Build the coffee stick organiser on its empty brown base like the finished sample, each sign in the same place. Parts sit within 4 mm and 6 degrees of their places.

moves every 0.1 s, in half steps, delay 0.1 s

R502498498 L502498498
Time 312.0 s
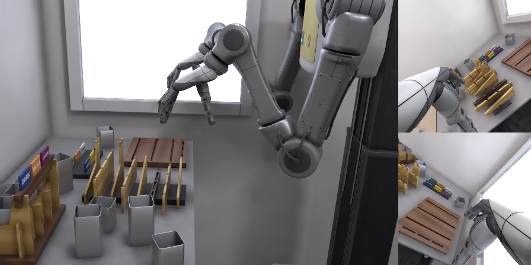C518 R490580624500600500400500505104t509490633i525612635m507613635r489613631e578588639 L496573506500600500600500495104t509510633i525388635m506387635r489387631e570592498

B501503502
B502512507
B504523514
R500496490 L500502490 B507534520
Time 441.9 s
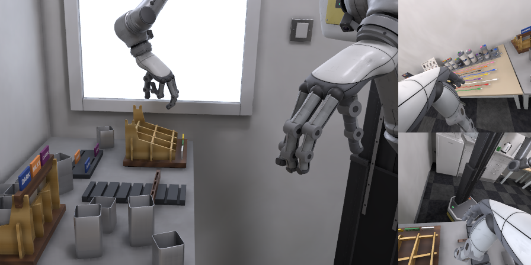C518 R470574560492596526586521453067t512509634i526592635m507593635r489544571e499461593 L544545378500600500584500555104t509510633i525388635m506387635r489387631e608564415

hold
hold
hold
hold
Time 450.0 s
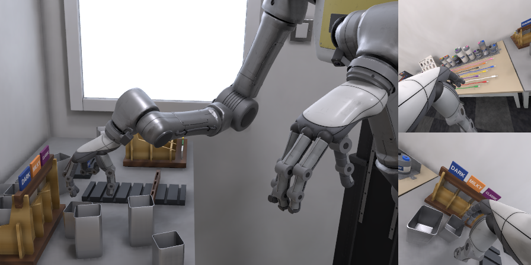C518 R439610472500600500400500505067t512509634i526592635m507593635r489544571e529572533 L543557378500600500584500555104t509510633i525388635m506387635r489387631e607576415

R466496478500504502500
R484496488
hold
hold
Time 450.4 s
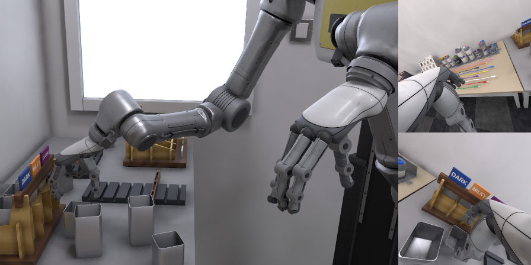C518 R432610467500600500400500507067t512509634i526592635m507593635r489544571e523570526 L543557378500600500584500555104t509510633i525388635m506387635r489387631e607576415

hold
R502510506500498500500
R504522510500496500500
R504528506
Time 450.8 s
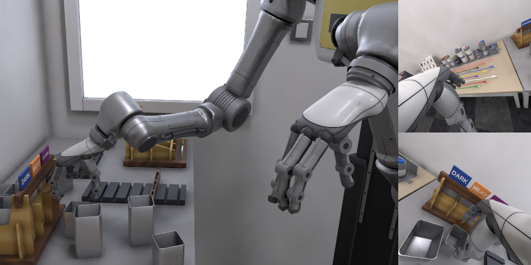C518 R433612468500600500400500506067t512509634i526592635m507593635r489544571e523570526 L543557378500600500584500555104t509510633i525388635m506387635r489387631e607576415

R504528502
R502524500
R502520500t500502500i500498500m500498500
R502512500t501506500i500495500m500495500
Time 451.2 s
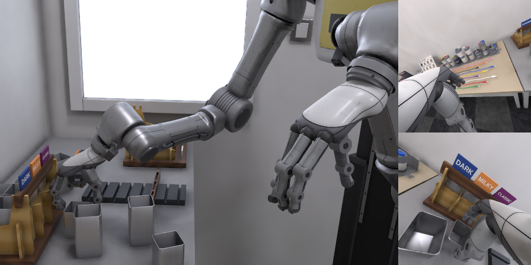C518 R433618469500600500400500505067t512509634i526592635m507593635r489544571e524571527 L543557378500600500584500555104t509510633i525388635m506387635r489387631e607576415

R502506500m500495500
R502502500t501505500i500495500m500495500
Rt501504500i500495500m500495500
Ri500495500m500495500
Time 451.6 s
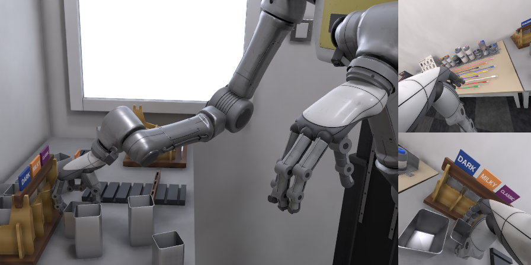C518 R433620469500600500400500505056t513515634i526587635m507587635r489544571e525571526 L543557378500600500584500555104t509510633i525388635m506387635r489387631e607576415

Ri499499500m500499500
Rt501512499i499496500m500496499r500500498
Rt501520497i499492499m499492498r500500497
Rt501522496i499490498m499490497r500500497
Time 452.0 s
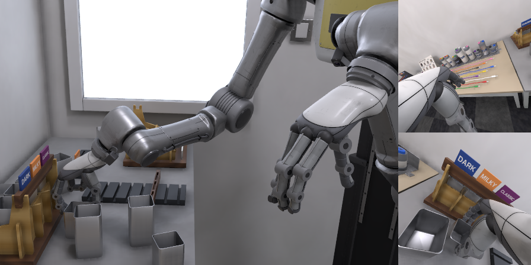C518 R433620469500600500400500505053t513516634i526585636m507586636r489544570e525571526 L543557378500600500584500555104t509510633i525388635m506387635r489387631e607576415

Rt501522496i499487498m500488497r500500497
Rt501522496m500488497r500500497
R502496500t501522496r500500497
R502486500t501522496r500500497
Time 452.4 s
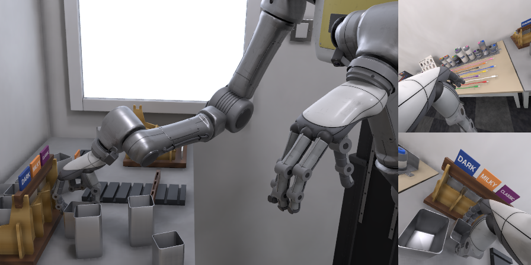C518 R433620469500600500400500505052t513517634i526585635m507585635r489544566e525571526 L543557378500600500584500555104t509510633i525388635m506387635r489387631e607576415

R502472500t501522496r500501497
R502454502t501522496r500501497e486494508
R504436508t501522496i499489499
R508422526500498500500t501522496r500501498
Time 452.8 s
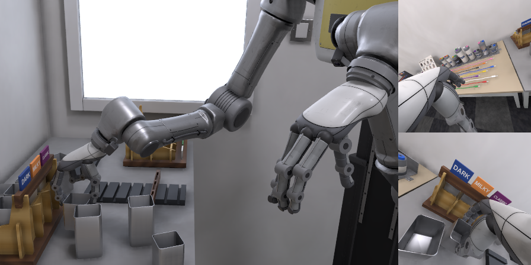C518 R433613469500600500400500505052t513517634i526584635m507585635r489545562e524571528 L543557378500600500584500555104t509510633i525388635m506387635r489387631e607576415

R514416546t501522496
R522426568t501522496r499501499
R526442584t501522496
R528456592t501522496
